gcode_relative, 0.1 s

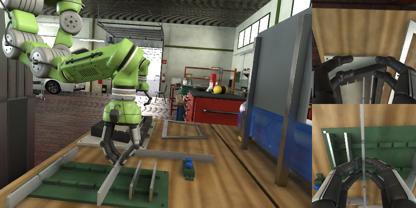R 517 -436 74, 1 0 -100, -100 0 -1, 0, tips 18 -9 146, 18 8 147, -18 8 146, -18 -9 146. L 450 383 101, 0 1 -100, 100 0 0, 46, tips 18 31 131, 18 -31 131, -18 -31 131, -18 31 131. Base. Camera 633 -995 288, -6 99 -12, 99 7 8

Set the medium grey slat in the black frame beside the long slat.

T1 G91 G1 X-0.6 Y0.1 Z2.3 A0.0 B0.0 C0.0 S0.0
T2 G91 G1 X0.0 Y0.0 Z0.0 A0.0 B0.0 C0.0 S45.5
